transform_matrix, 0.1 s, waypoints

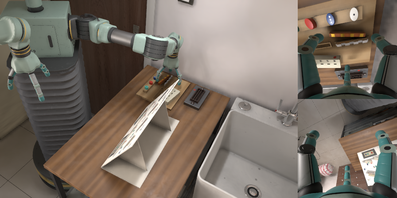R 383 22 1175, 0 0 -100, 0 100 0, 142, tips 0 -82 147, 71 41 147, -71 41 147. L 52 644 912, 0 -1 -100, -95 31 0, 127, tips 0 72 147, 62 -36 147, -62 -36 147. Base. Camera 1175 326 1853, -71 13 -70, 13 99 6
right matrix: -1.000 0.002 -0.003 0.383 0.002 1.000 -0.001 0.022 0.003 -0.001 -1.000 1.175; gripper: 0.142; thumb: 0.000 -0.082 0.147; index: 0.071 0.041 0.147; middle: -0.071 0.041 0.147
left matrix: -0.309 -0.951 0.000 0.052 -0.951 0.309 -0.007 0.644 0.006 -0.002 -1.000 0.912; gripper: 0.127; thumb: 0.000 0.072 0.147; index: 0.062 -0.036 0.147; middle: -0.062 -0.036 0.147
base: 0.000 0.000 0.000

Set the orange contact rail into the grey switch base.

right matrix: -1.000 0.002 -0.002 0.383 0.002 1.000 0.000 0.022 0.002 0.000 -1.000 1.175
left matrix: -0.295 -0.955 -0.001 0.052 -0.955 0.295 -0.007 0.644 0.007 -0.001 -1.000 0.883
